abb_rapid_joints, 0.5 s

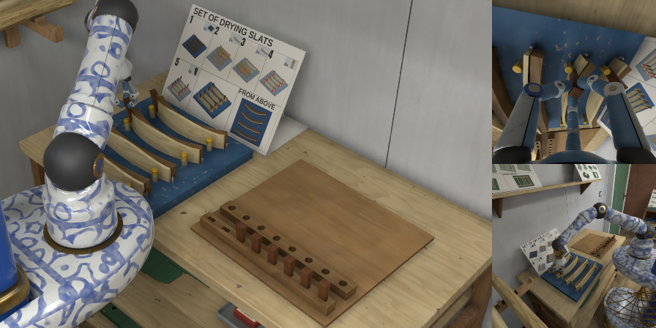R joints -30 57 30 74 -44 57 94, 494 402 119, 18 -7 -98, 91 -36 19, 14, tips 0 -12 143, 15 6 145, -16 7 145. Torso joints 560. Base. Camera -571 -1032 1240, 59 54 -60, 69 -73 2
MoveAbsJ [-29.9,57.1,30.2,73.9,-43.6,56.7,94.0], vmax, fine, tool0;
g_MoveTo 14.2;
Set_thumb [0.0,-11.8,143.5];
Set_index [15.0,5.7,145.1];
Set_middle [-16.2,6.5,145.2];
Set_torso [560.0];
Set_base [0.0,0.0,0.0];

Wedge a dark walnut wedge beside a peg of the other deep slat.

MoveAbsJ [-30.0,57.4,30.1,73.9,-43.7,56.3,94.1], vmax, fine, tool0;
g_MoveTo 13.6;
Set_thumb [0.0,-12.9,143.5];
Set_index [16.0,5.7,145.2];
Set_middle [-17.2,6.5,145.3];
Set_base [-0.1,-0.1,0.0];
